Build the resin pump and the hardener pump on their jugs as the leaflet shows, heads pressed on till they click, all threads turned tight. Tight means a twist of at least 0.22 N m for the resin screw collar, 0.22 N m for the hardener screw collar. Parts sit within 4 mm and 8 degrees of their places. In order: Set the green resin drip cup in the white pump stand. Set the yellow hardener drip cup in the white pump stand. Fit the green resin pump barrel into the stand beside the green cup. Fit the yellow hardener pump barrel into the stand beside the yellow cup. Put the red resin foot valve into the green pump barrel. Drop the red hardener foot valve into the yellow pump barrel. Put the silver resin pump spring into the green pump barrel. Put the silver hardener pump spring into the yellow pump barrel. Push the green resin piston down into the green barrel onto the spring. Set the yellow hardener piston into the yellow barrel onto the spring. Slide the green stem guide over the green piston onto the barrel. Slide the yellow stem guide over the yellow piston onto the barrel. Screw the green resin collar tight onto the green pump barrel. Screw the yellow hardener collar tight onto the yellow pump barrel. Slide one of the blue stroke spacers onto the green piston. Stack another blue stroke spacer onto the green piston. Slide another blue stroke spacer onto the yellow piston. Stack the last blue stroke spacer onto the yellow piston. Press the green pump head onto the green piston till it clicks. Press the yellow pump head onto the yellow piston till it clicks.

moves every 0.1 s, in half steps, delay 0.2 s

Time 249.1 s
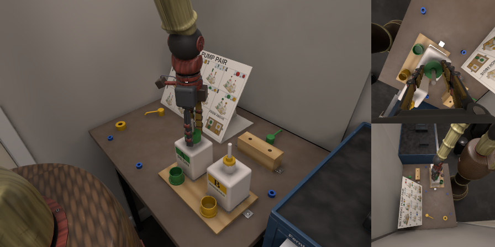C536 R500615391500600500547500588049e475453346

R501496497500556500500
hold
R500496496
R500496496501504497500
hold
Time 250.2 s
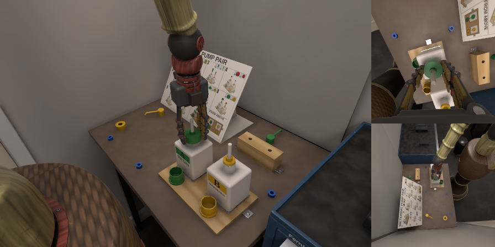C536 R500615391500600500595499530049e475453346

hold
hold
R500494496500504500514
hold
hold
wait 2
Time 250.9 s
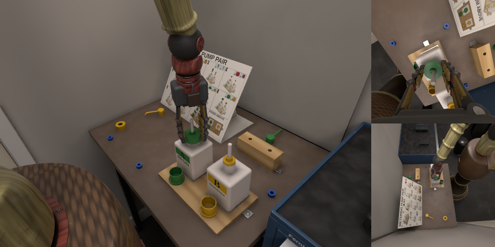C536 R500615391500600500597500525049e475453346

hold
R499498498
hold
hold
hold
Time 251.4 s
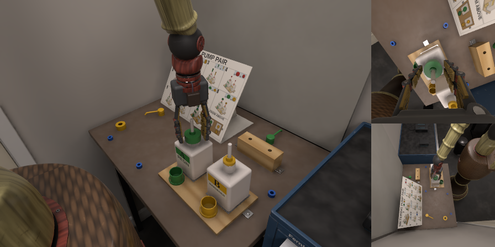C536 R500615391500600500597500524063e475453346

R500476496
R496458498500500500497
R481444512500490500500
R460452527500476500500
R438476551500454500500
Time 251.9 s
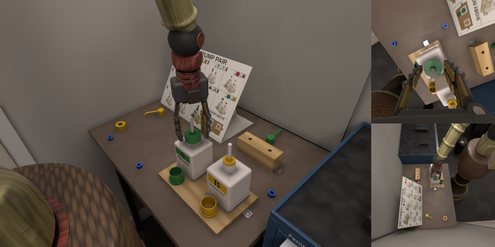C536 R500610391500600500597500524063e472449343

R423504565500434500500
R418524568500422500500
R422526563500420500500
R427526557501420502500
R430524554501420502500
